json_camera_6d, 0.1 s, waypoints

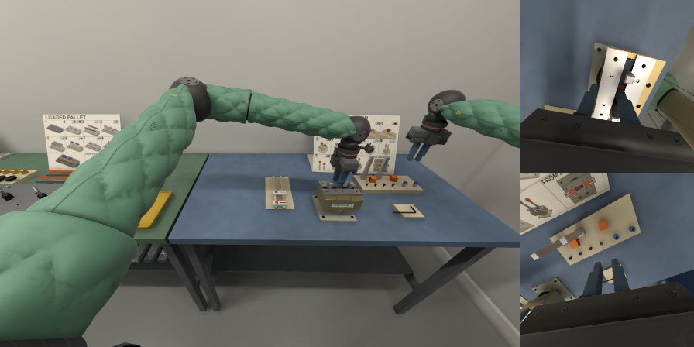R 628 -64 707, 1 81 58, 97 13 -20, 18. L 301 32 673, 1 81 58, -2 58 -81, 35. Base. Camera 545, -1 -81 -58
{"right": {"position": [0.628, -0.064, 0.707], "rotation": [0.234, -0.566, 0.791, 0.972, 0.129, -0.196], "gripper": 0.018}, "left": {"position": [0.301, 0.032, 0.673], "rotation": [1.000, 0.003, -0.019, -0.017, 0.584, -0.812], "gripper": 0.035}, "base": [0.000, 0.000, 0.000]}

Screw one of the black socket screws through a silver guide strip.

{"right": {"position": [0.621, -0.066, 0.706], "rotation": [0.238, -0.569, 0.787, 0.971, 0.132, -0.199], "gripper": 0.018}, "left": {"position": [0.301, 0.024, 0.666], "rotation": [1.000, 0.017, -0.011, -0.019, 0.584, -0.812], "gripper": 0.035}, "base": [0.000, 0.001, 0.000]}
